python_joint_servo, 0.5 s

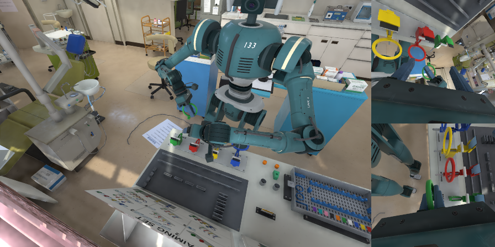R joints 30 45 -47 130 74 -82 -56, 301 -77 964, -8 52 -85, 86 46 20, 6. L joints 55 35 -56 92 104 -84 85, 430 58 1016, -29 -65 -70, 66 -67 34, 88. Torso joints 472. Base. Camera 813 362 1533, -53 -50 -69, -69 73 0
right.servo_j([0.529, 0.785, -0.823, 2.278, 1.285, -1.427, -0.971])
right.gripper.move(0.006)
left.servo_j([0.967, 0.611, -0.974, 1.612, 1.815, -1.464, 1.491])
left.gripper.move(0.088)
torso.move(0.472)
base.move(0.000, 0.000, 0.000)

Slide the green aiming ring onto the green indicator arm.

right.servo_j([0.450, 0.774, -0.860, 2.087, 1.299, -1.380, -0.971])
right.gripper.move(0.000)
left.servo_j([0.967, 0.610, -0.974, 1.613, 1.814, -1.464, 1.492])
